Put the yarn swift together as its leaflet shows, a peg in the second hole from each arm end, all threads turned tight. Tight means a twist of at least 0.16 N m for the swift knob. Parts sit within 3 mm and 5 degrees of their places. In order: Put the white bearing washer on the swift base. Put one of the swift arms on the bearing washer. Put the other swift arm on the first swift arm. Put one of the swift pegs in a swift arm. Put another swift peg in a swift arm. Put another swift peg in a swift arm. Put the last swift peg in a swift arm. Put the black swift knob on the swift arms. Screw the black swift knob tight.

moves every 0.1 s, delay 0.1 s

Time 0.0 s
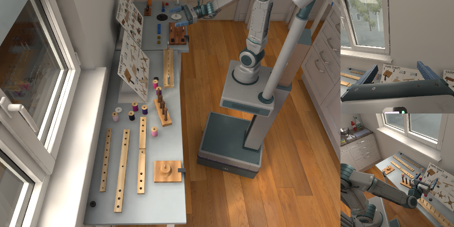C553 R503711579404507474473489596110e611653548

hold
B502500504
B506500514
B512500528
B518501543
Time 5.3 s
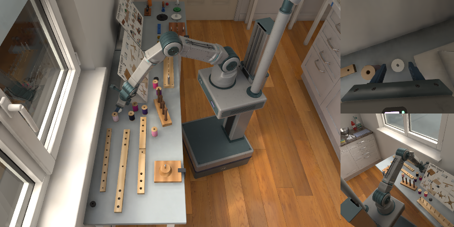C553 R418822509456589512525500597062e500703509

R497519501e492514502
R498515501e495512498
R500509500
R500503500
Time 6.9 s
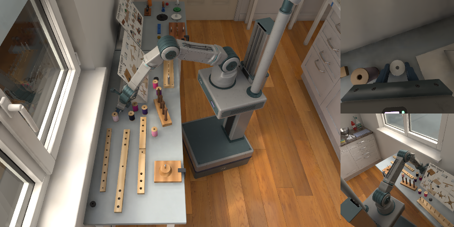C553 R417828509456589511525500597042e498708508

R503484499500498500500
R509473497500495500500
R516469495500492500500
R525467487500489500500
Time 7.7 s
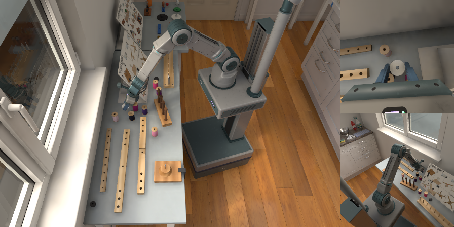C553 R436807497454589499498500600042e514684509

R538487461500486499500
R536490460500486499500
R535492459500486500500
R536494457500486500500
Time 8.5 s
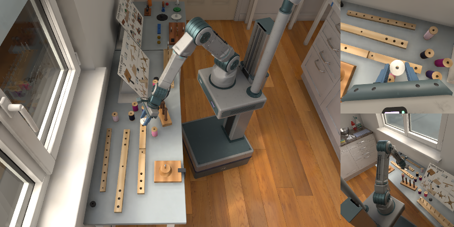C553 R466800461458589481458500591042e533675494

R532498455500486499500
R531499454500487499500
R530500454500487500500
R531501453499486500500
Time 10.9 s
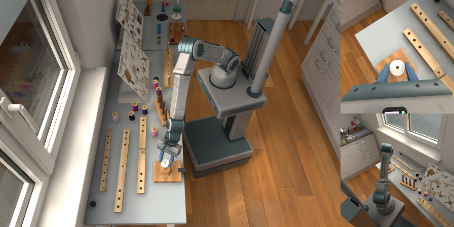C553 R492804402478589461413500549042e523690484

R500507499
R500506500
R500504501
R500502501
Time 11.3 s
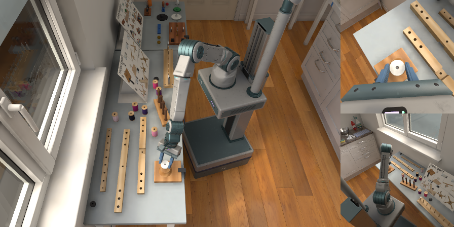C553 R492807401478589460413500549042e523691482

R500501500
hold
hold
R500508500
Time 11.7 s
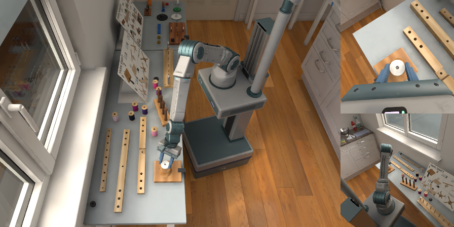C553 R492807401478589460413500549042e524692482

R500517500
R500521500
R500519500500500500516
R500511501
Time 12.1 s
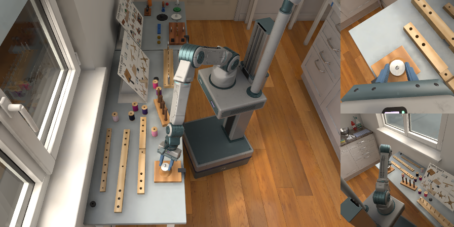C553 R492815401478589460413500549043e524695478

hold
hold
hold
hold
R501491502
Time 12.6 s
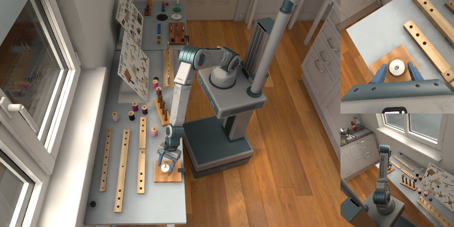C553 R492816401478589460413500549058e525696477

R502482505
R504476513500498500500
R503476522500494500505
R493486532500491500500
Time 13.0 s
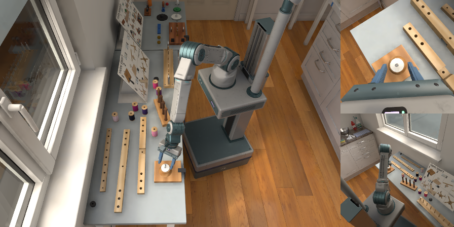C553 R493808405479589460412500547058e524689485

R480498538500489500509
R470506538501487499500e455514553
R465507535501486499504e450526561
R462506533500486499500
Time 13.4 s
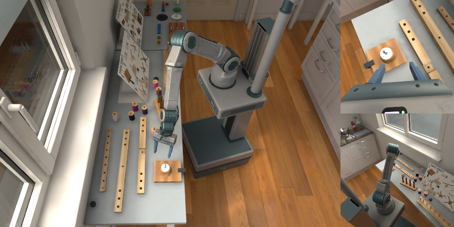C553 R484807420486590458405500531072e507693506

R461505531500485500505
R460506530500486500500
R461508530500487500500
R465512528500488499500
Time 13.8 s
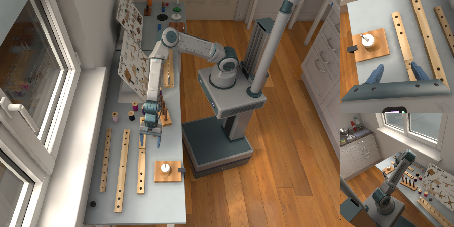C553 R468810434495590456401500512077e493710530

R470516524500490500500
R481519514500493500500
R491517506500496500500
R498510501500498500500
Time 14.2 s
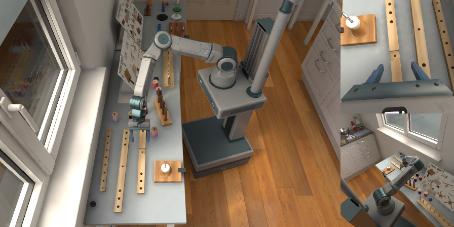C553 R457816442501590456400500499077e488724538

R499504501
hold
hold
R499505497
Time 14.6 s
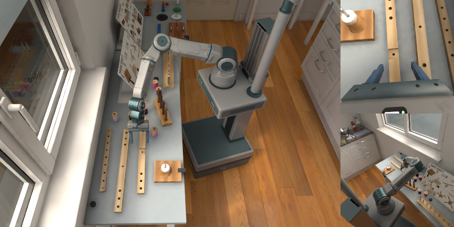C553 R457818442501590456400500498077e488724538

R499512495
R499517495
R499518497
R499517499
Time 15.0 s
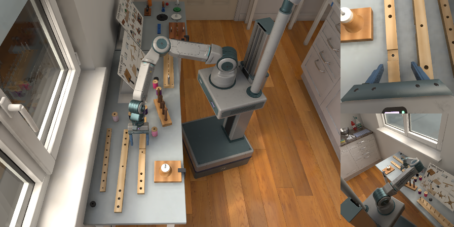C553 R456823440501590456400500498077e487729535

R500514500
R500507500
hold
hold
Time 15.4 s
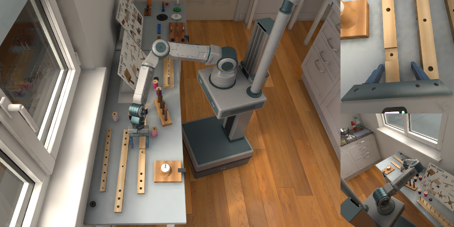C553 R456828440501590456400500498077e486731535

R500500500500500500460
R500500500500500500460
R500500500500500500460
R499500500500500501460
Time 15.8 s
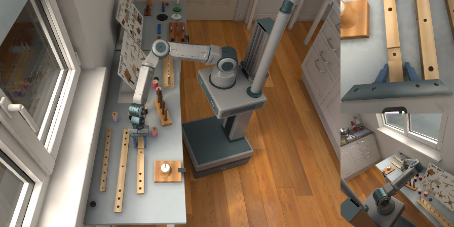C553 R456828440501590456400500498037e486731535

R500500500500500501490
R500500500500500500490
R500500500500501500490
hold
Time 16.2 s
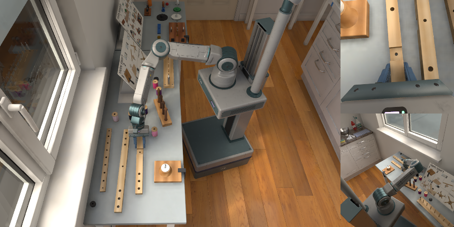C553 R456828440501590456400500498036e486731535

R500500500500500500500
hold
hold
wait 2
R500492500
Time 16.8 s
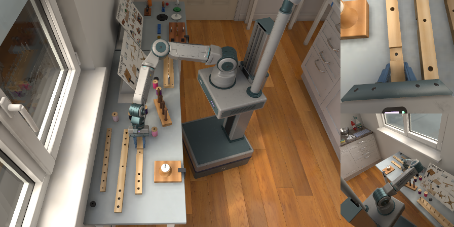C553 R456828440501590456400500498036e486731534

R501485499
R504480495500497500500
R509479489500493500500
R515478478500489500500
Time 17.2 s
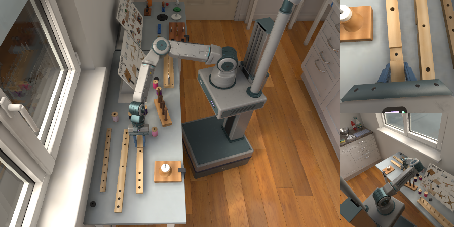C553 R458821438503590457400500493036e487728534

R521477467499485500500
R523477461499482500500
R523478460499482500500e501504468
R523479461499482500500
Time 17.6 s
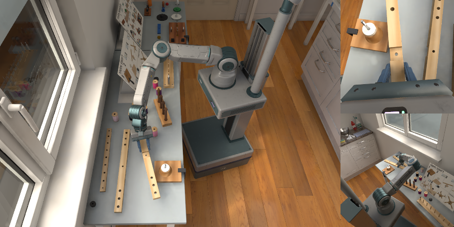C553 R467812423513590459405500469036e487729524

R523481462500482499500
R522483465500482499500
R521485468499482500500
R519487474499483500500
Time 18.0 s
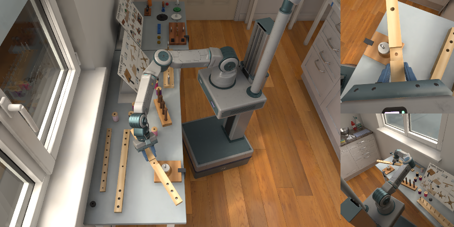C553 R476805408524590464417500444036e490732509

R515490480499485500500
R510493488499488500500
R506496494499492500500
hold
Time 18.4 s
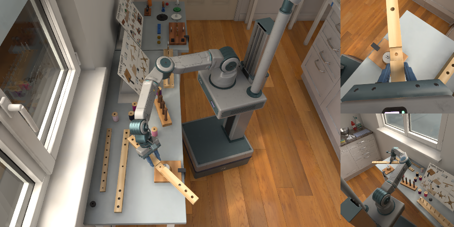C553 R481802402530590469429500430036e492734501

R500499500500499499500
hold
hold
R504500504
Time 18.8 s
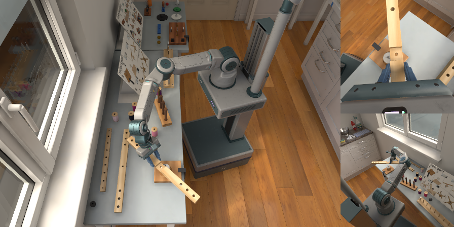C553 R481802402531590469430500429036e492735501

R507500508
R509500512
R510501512
R509503511
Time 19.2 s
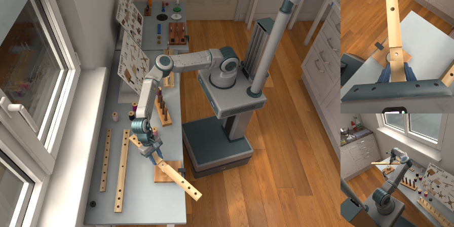C553 R485802406531590469430500429036e490733506

R506504509
R504504505
R502504503
R501505501
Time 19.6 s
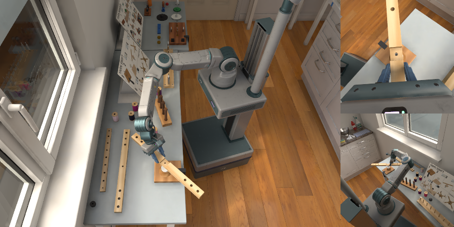C553 R487804408531590469430500429036e490733509

R500507501
R500511500
R500516500
R501516500
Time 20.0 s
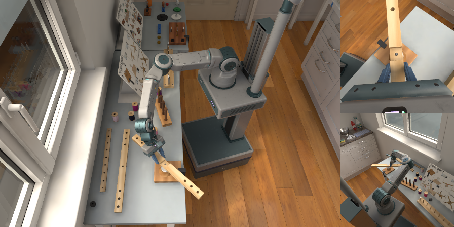C553 R487809408531590469429500429036e489735508

R501514501
R501508501500500500500
R501506501500500500516
hold
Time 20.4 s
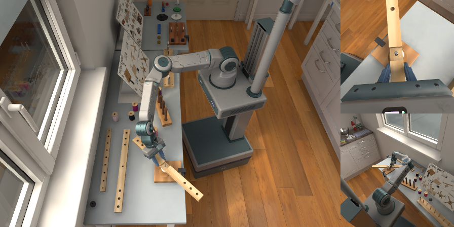C553 R487814408531590469429500429049e489738508

hold
hold
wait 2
R498491501
R496483503500501500500
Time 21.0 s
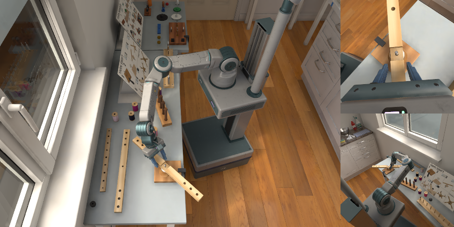C553 R487814409531590469429500429052e489737508

R490483504500505500500
R484489504499510499500
R473493504498514498500
R463494507498517498509
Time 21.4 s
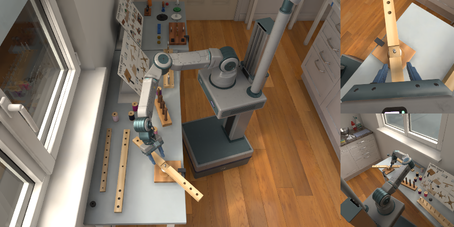C553 R482808410529589465423500437052e488734512

R455494509498518499500
R453495509497518499512
R452498510497518499500
R451501511497518499505
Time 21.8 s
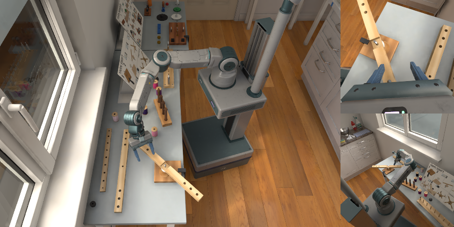C553 R463805414520587455409500459072e487736517

R451507510497517500500
R453514510498517500500
R458521508498517500500
R463524505498516500500
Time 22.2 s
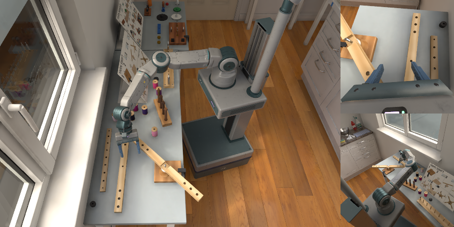C553 R443809418509585449401500483077e487742518

R473522503498512500500
R483516501498508500500
R492508500499504501500
R498503500
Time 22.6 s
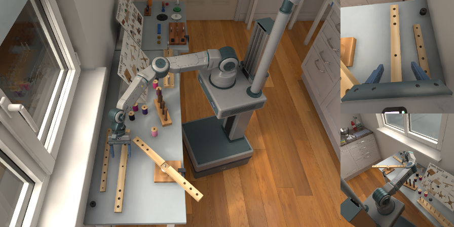C553 R432817420501584445400501499077e487747516

hold
R500500500
R500501500
R500506497500501500500
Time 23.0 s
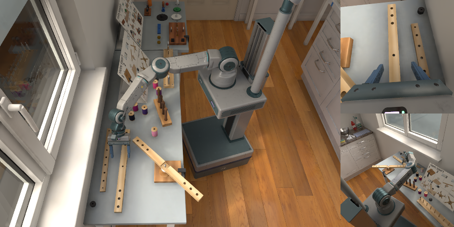C553 R432818419500584445400500499077e487747516

R499511495
R498516495
R498518496500501500500
R500517498
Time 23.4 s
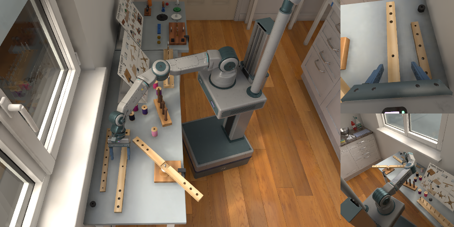C553 R432823418500584445400500500077e488752513

R500512499
R500507501
hold
hold
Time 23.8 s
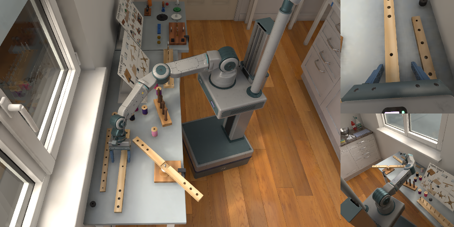C553 R432828417500584445400500501077e488754512

R500499500500500500460
R500499500500500500460
R500500500500500500460
R499500500500500500463
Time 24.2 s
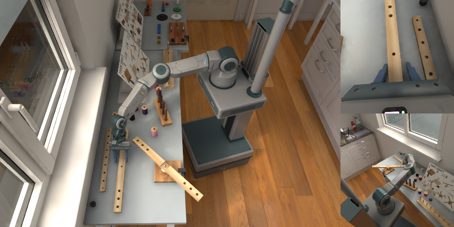C553 R432827417500584445400500500036e488754512

hold
hold
R500492500
R500484500
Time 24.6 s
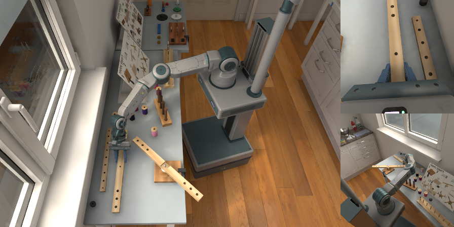C553 R432827417500584446400500500036e488754512

R500476500500502500500
R501471499500503500500
R506461496500506500500e499465507
R513454494499508500500e500454508
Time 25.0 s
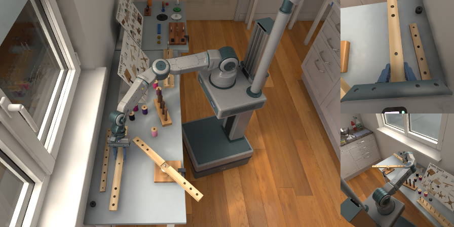C553 R432815416497584446400500506036e487743514

R523455493499511500500
R533462492500513500500
R543473491500514500500
R549482492500513499500
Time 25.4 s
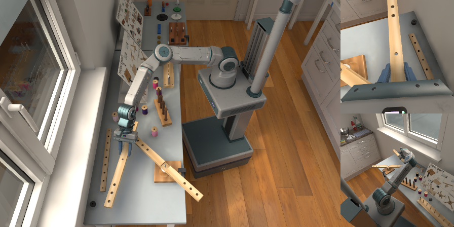C553 R445799413486584447403499525036e491719516

R552491494500513499500
R552496495500513499500
R554500495501513500500
R552503496501513500500
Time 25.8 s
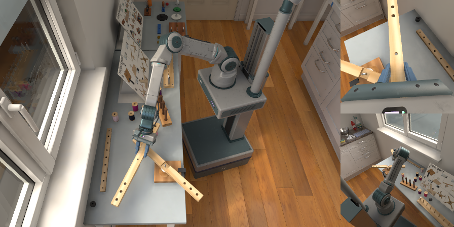C553 R468797411477584451410500543036e507695504

R545504497500511500500
R537504498500509500500
R532505499501509500500
R531505499501509500500
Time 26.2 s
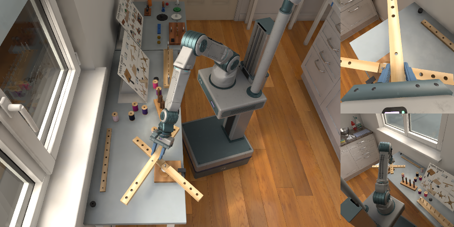C553 R485799409470584455417500556036e533683483

R530505499500509500500
R528505499500510500500
R523505499500509501500
R516505499500508501500
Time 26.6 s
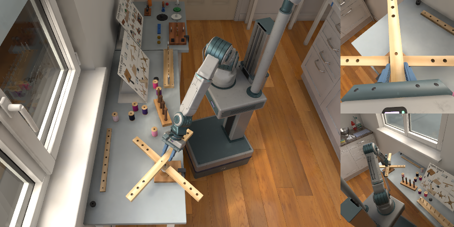C553 R496802408464584460426500567036e556682469

R508503500
hold
hold
R500500500500501501500
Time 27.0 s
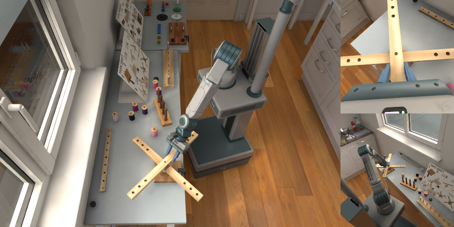C553 R498803408462584461428500570036e560683467

hold
hold
R500503500499500500500
R501507500499501501500
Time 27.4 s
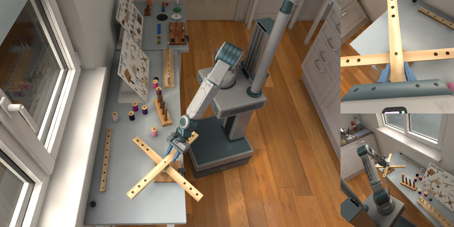C553 R498803408461584461429500571036e562684465

R502507500499501501500
R502505500
R499505501
R499507500
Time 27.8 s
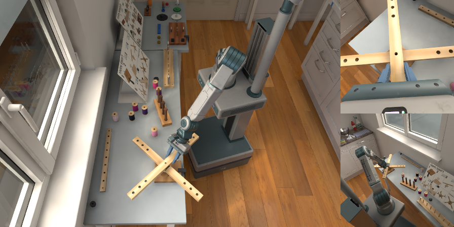C553 R499806408460583461430500571036e565687462

R500511500
R501514500
R500512500
R500508500500500500516
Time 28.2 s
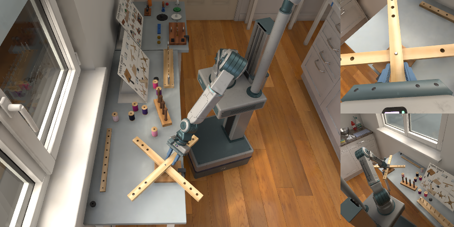C553 R499812408460583461430500571036e567692458

hold
R500501501
hold
hold
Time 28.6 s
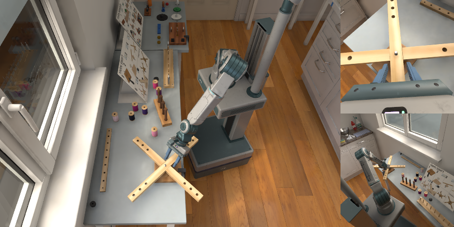C553 R499813408461583461430500571052e567693457

hold
R502490502
R503479505500501500500
R503471513500506500500
R503471522500512500500
